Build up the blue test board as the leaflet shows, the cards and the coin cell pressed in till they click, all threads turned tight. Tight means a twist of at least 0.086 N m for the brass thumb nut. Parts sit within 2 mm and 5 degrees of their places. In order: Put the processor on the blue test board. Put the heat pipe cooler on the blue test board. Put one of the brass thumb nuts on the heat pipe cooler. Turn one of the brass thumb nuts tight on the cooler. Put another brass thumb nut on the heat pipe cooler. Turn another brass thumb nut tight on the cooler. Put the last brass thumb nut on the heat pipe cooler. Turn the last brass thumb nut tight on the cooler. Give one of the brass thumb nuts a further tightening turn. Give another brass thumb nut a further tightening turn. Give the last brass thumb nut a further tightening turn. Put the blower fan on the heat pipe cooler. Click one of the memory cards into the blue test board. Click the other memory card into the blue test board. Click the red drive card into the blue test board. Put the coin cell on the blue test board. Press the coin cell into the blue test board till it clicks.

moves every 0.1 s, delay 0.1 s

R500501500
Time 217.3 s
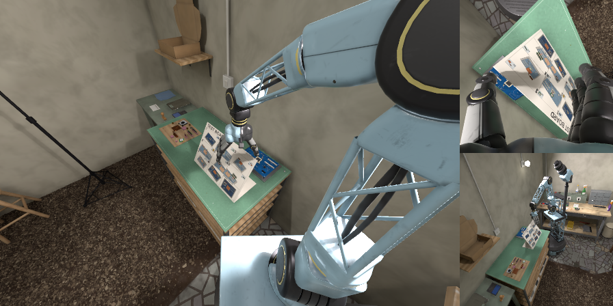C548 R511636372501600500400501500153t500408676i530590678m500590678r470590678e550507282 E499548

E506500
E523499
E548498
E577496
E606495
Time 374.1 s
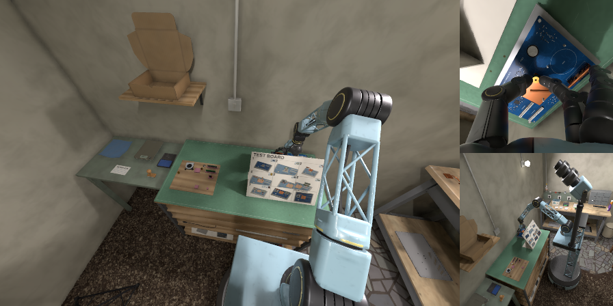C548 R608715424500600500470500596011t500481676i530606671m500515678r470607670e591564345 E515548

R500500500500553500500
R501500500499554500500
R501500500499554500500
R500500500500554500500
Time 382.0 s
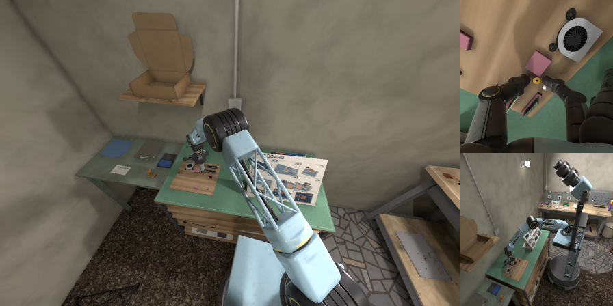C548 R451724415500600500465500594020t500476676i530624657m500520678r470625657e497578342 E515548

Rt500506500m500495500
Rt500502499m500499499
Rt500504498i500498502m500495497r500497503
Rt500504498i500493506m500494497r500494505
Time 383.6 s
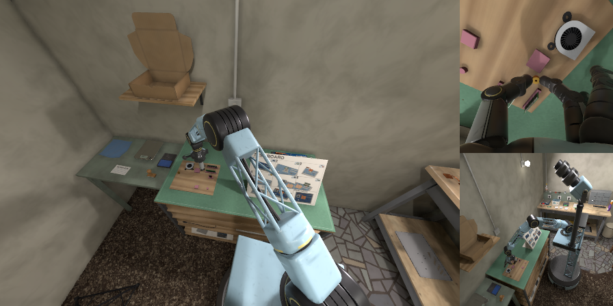C548 R451719414500600500465500594012t500481676i530607670m500516678r470605671e498575340 E515548

R500499500
hold
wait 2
R501494503500498500500
R503488506500496500500
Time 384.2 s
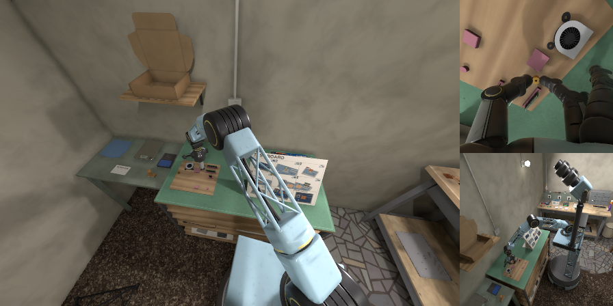C548 R451718415500600500465500594012t500481676i530606671m500516678r470606671e498575340 E515548

R507483514500491500500
R513483520500485500500
R525485529500477501500
R535486533500472501500
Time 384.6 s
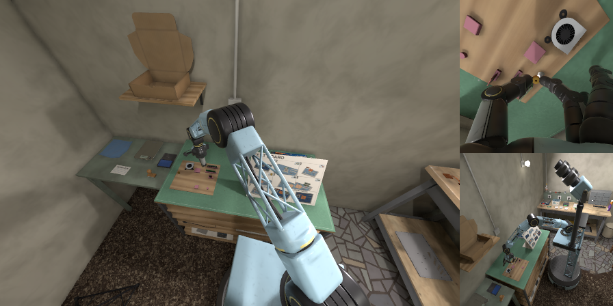C548 R454713420500600500454500589012t500481676i530606671m500516678r470606671e502573342 E515548

R545488532500470500500
R549491528500471500500
R552494522500473500500
R555494518500474501500
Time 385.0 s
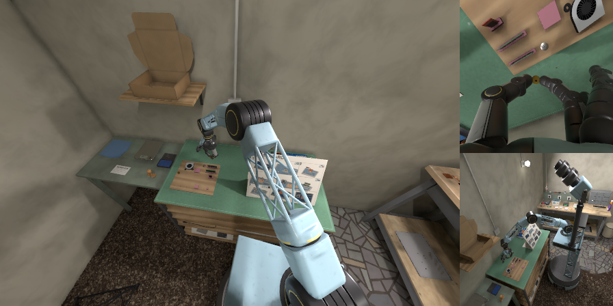C548 R470708432500600500423500563012t500481676i530606671m500516678r470606671e517574349 E515548

R556495513501475501500
R557496510501476500500
R558497507500477500500
R557497505500478500500
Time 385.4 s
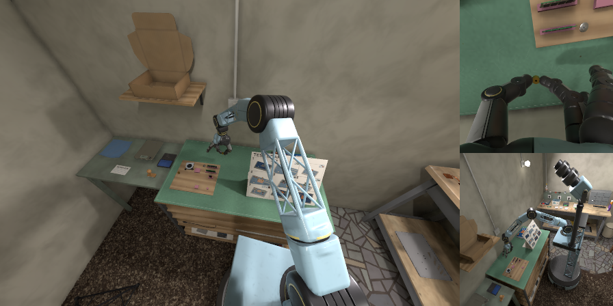C548 R492706437500600501405499532012t500481676i530606671m500516678r470606671e534571352 E515548

R559498502500479500500
R558499500500479500500
R558499498500480500500
R559499497500480500500
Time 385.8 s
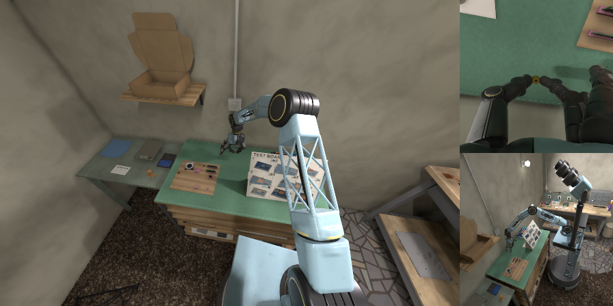C548 R516705438499600501400499502012t500481676i530606671m500516678r470606671e552567353 E515548

R558499496500481500500
R558500494499482500500
R558501493500482500500
R558501492500482500500
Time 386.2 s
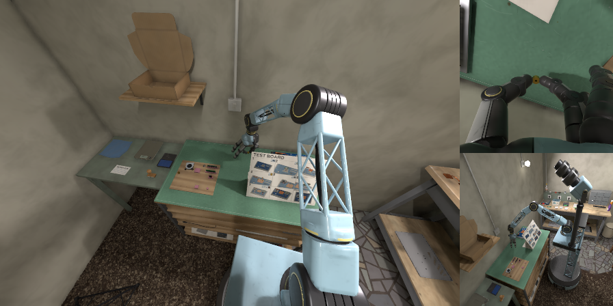C548 R539705436499600500403499475012t500481676i530606671m500516678r470606671e569565351 E515548

R558500492500483500500
R558500492500484501500
R558501491500484501500
R558502490500484500500
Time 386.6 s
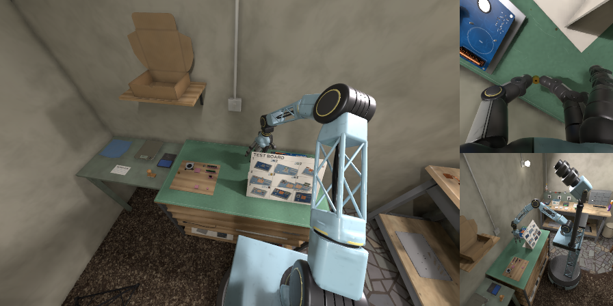C548 R562706433499600500412499452012t500481676i530606671m500516678r470606671e586563347 E515548

R557502490500485500500
R557502490500485500500
R558503489500486500500
R558504489500486500500
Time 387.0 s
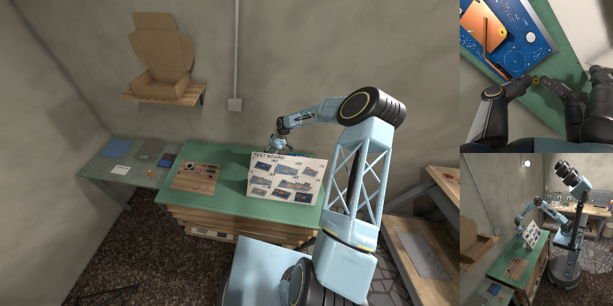C548 R585706429499600500425499434012t500481676i530606671m500516678r470606671e602564341 E515548

R557504490500486500500
R556504490500487500500
R548505491500489500500
R538505494500492500500
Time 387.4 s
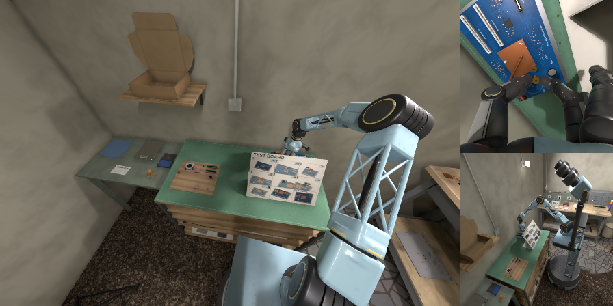C548 R608708424499600499440499420012t500481676i530606671m500516678r470606671e616567335 E515548

R526504496500494500500
R520504497500496499500
R514504497500497499500
R509504498
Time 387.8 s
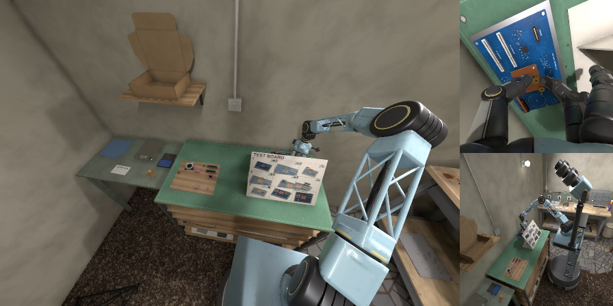C548 R620710422499600499448498415012t500481676i530606671m500516678r470606671e623570332 E515548

R504503499500499500500
R501501500
hold
hold
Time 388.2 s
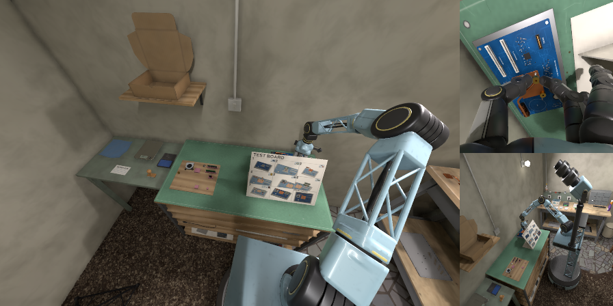C548 R623711422499600499450499414012t500481676i530606671m500516678r470606671e625571332 E515548

hold
R500502500
R500504500
R501505500
R501504500
R500504500
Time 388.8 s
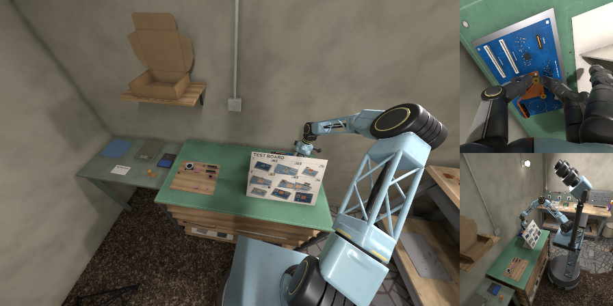C548 R623712422499600499449498414012t500481676i530606671m500516678r470606671e625572332 E515548

R500504500
R500505500
R500504500m500494497r500499500
R500504500
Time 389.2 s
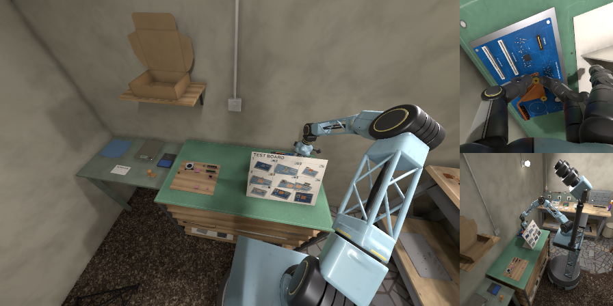C548 R623714422499600499449498414012t500481676i530606671m500516678r470606671e625573333 E515548

R500502500501502500500
R500501500500514500500
R500500500500528500500
R499500500500541500500
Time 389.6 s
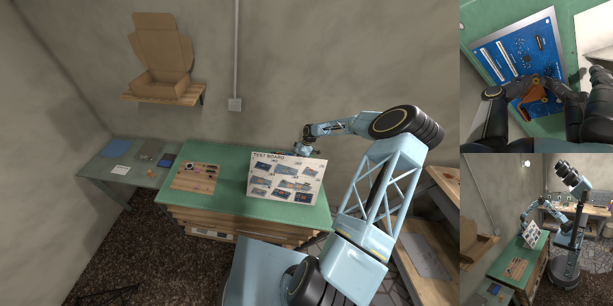C548 R623715422499600499444499417012t500481675i530606671m500515677r470605671e624573333 E515548

R500499500500549499500
R500499500499552500500
R500498501499552500500
R500499500499552500500
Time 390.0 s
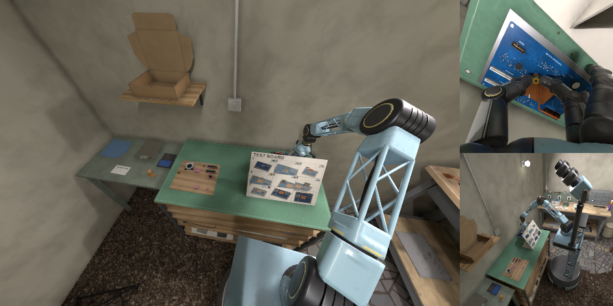C548 R623715422499600500406499467012t500481676i530606671m500515677r470605671e617569336 E515548

R500499500499552499500
R500499501499553499500
R500499500500554499500e471493510
R500499500500555500500
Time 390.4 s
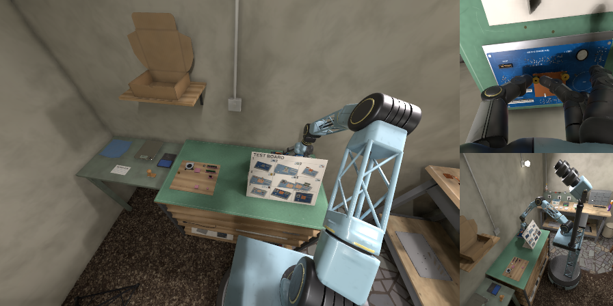C548 R623715422499600500408499539012t500481676i530606671m500516677r470605671e607566340 E515548

R500499500500555500500
R501499500499555500500
R500499500499555500500
R500499500499555499500
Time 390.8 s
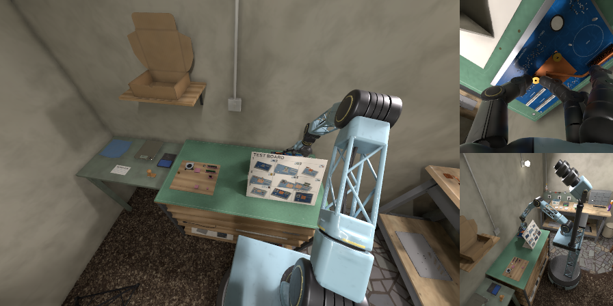C548 R623715422500600501462499592012t500480676i530606671m500516677r470605671e597565344 E515548

R501500500499555499500
R500500500500555500500
R501499500500555500500
R501499499500554500500e472505510
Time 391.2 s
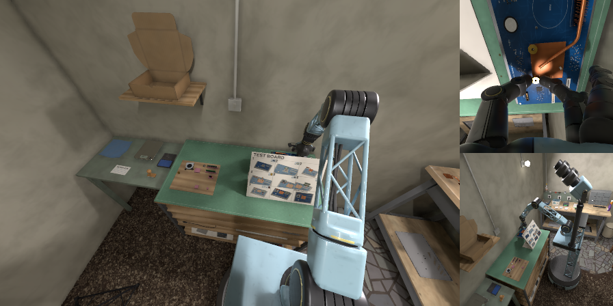C548 R624715422500600500538500593012t500480676i530606671m500515677r470605671e587565348 E515548

R500500500499553500500
R500500500499550500500m500496499
R500499500500545500500
R500499500500537500500t500502500m500498500
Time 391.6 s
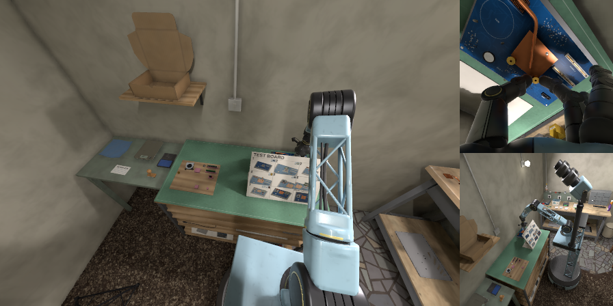C548 R624715422500600500591500542012t500480676i530606671m500515677r470605671e576568351 E515548

R500500499500529500500t500501500m500500499
R500501500500518499500t500499500m500500499
R500500500500508499500m500501500
R501500500t500499500m500501500
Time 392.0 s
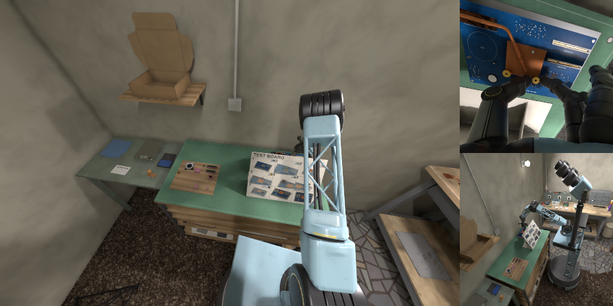C548 R624714422500600500600500501014t500479676i530606671m500516677r470605671e571569353 E515548

Rt500498500m500502500
Rt500497500
R499499500500497500500t500497499
R499498500500485500500t500499499i500501499m500501500r500501499
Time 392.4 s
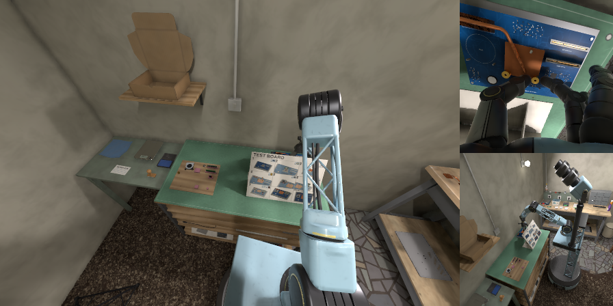C548 R624715422500600500600500499018t500477676i530606671m500518677r470605671e570569353 E515548

R500496500500471500500i500510494m500502501r500510494
R501496499500458500500i500514491r500512493
R500496500500451501500i500513490m500502500r500511493
R499498500500447501500i500507494m500502500r500510492
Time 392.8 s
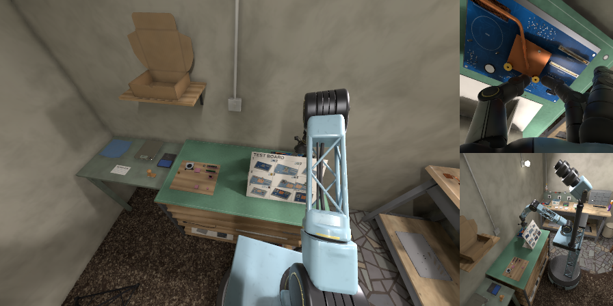C548 R624713422501600500594499534021t500476675i530615665m500520678r470613666e575567351 E515548

R500499500500447500500i500505496r500508494
R500500500500447500500i500503497r500506495
R500499500500447500500i500505496
R500499500500447501500
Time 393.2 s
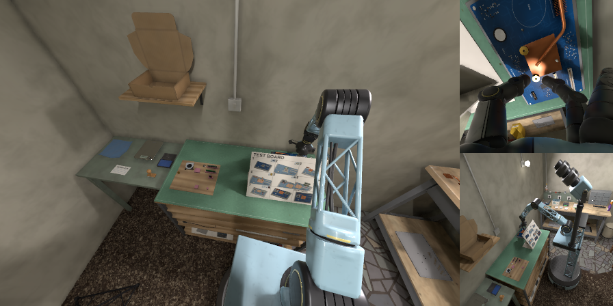C548 R623713422500600500546500589022t500476675i530621660m500521678r470624658e584565348 E515548

R500500500500447501500i500503497
R500500500501447501500
R500500500501447500500
R500499499501447500500e521500492
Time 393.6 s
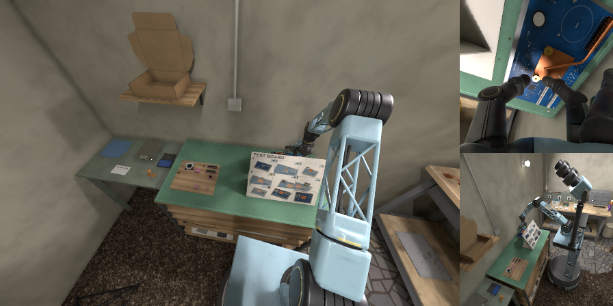C548 R623713422500600500473500596022t500476675i530624657m500521678r470624657e595564344 E515548

R500500500500447500500
R500500500500447500500
R500500500500447500500
R500500499500448501500
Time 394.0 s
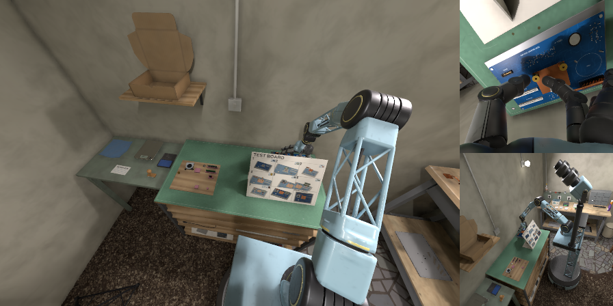C548 R623713422500600500414500552022t500476675i530625657m500521678r470625657e604565341 E515548

R500500499500448501500
R501500500501447500500
R500500500501447500500
R500502499501447500500
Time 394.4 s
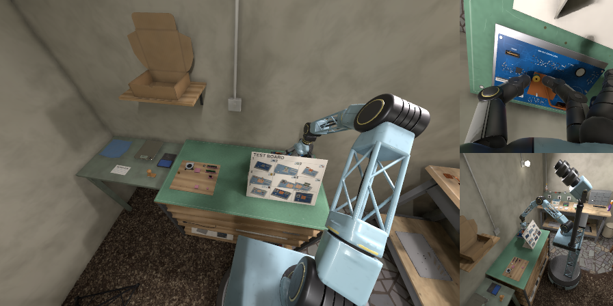C548 R623713422500600500402500480022t500476675i530625657m500521678r470625657e613567337 E515548

R500503499500450500500t500501500m500499500
R500504499500458501500t500504500m500496500
R500503500500469501500
R501502500500484500500t500504500m500496500
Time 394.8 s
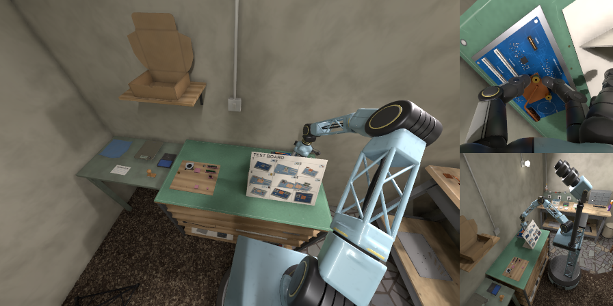C548 R623714422500600500437500422020t500477675i530625657m500520678r470625657e622571334 E515548

Rt500504500m500496500
R499500500500500500500m500496500
Rt500501500i500500501m500498499
Rt500502499i500495504m500495498r500494505
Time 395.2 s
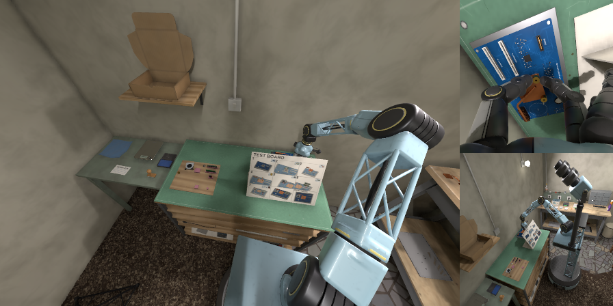C548 R623715422500600500449500414013t500481676i530625657m500517678r470625657e624572333 E515548

R499501500500509500500i500493506r500493506
R499501500500523500500t500504499i500492506m500494498r500492506
R499500501500537500500i500492506r500492506
R499500501500546500500i500492506r500492506
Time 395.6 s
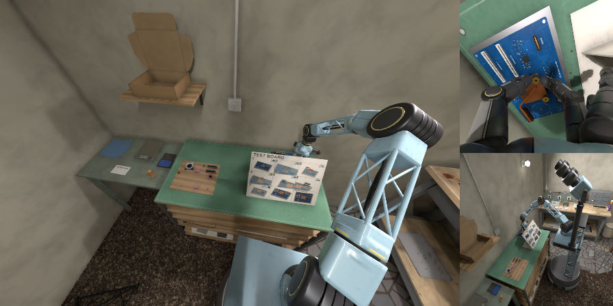C548 R623715422500600500438500422012t500481675i530618662m500516678r470618662e622571334 E515548

R500500500500551500500i500494505r500493505
R499500500500552500500i500493504r500493505
R500500500499553500500i500494504
R500500500499554500500
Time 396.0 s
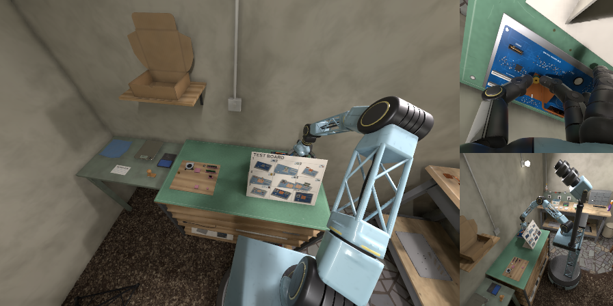C548 R623715422500600501402500478012t500481676i530610668m500516678r470609669e614568337 E515548

R500500500499555500500
R500500500499555500500
R500500500499555500500
R500500500499554499500
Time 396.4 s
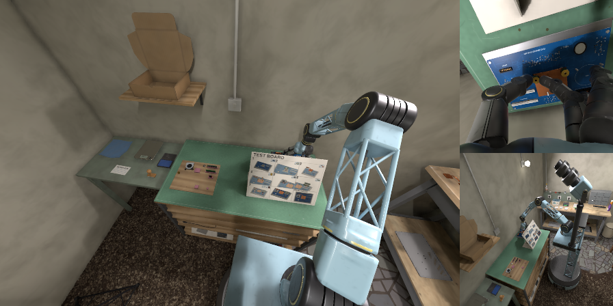C548 R623715422500600500415500552012t500481676i530606671m500516678r470606671e605566341 E515548

R500500500500554499500
R500500500500555500500e471499510
R500499500500555500500
R500499500499555500500
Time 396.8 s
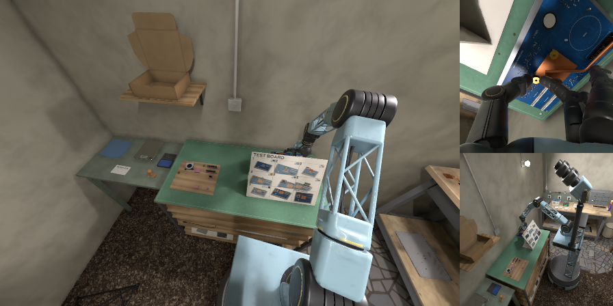C548 R623715422500600500475500597012t500481676i530606671m500516678r470606671e594565345 E515548

R500500500499555500500
R500500500500555500500
R500500500500554499500
R500500499499553499500
